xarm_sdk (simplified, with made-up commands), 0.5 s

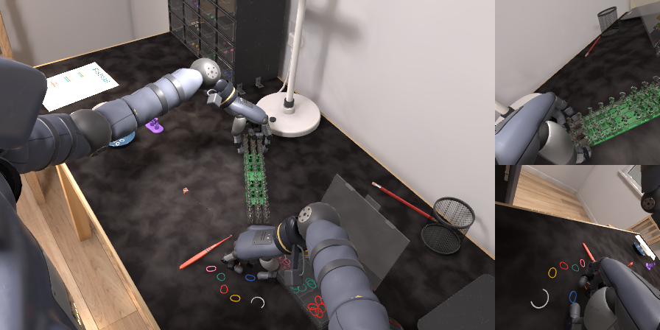R 459 52 4, 1 4 -100, -65 76 2, 16, tips 17 25 106, 17 69 108, 6 44 74, -10 40 66, -22 39 59. L 665 348 20, -6 -24 -97, -87 49 -7, 27, tips 14 -17 125, 15 -76 125, 6 -43 75, -10 -40 66, -21 -39 59. Camera 108 -390 850, 43 58 -69, 83 -55 5
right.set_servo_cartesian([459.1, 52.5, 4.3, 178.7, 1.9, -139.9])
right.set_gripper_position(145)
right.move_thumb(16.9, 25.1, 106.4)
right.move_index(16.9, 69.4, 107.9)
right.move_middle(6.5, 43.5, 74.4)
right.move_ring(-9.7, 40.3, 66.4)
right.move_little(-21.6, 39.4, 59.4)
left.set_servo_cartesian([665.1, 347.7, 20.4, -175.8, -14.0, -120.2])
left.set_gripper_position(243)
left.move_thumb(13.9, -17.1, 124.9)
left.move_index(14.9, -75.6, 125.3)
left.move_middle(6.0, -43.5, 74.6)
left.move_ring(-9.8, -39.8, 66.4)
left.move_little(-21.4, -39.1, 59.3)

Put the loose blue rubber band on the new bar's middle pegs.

right.set_servo_cartesian([459.1, 52.3, -6.0, 178.7, 1.9, -139.1])
right.set_gripper_position(151)
right.move_thumb(16.9, 24.9, 106.9)
right.move_index(16.5, 69.5, 107.9)
right.move_middle(6.5, 43.6, 74.5)
right.move_ring(-9.7, 40.4, 66.5)
right.move_little(-21.3, 39.6, 59.5)
left.set_servo_cartesian([670.7, 332.0, 19.5, -175.5, -13.8, -98.1])
left.set_gripper_position(111)
left.move_thumb(15.9, -22.1, 123.9)
left.move_index(15.0, -72.5, 125.6)
left.move_middle(6.0, -43.5, 74.8)
left.move_ring(-9.8, -39.8, 66.5)
left.move_little(-20.9, -39.1, 59.2)
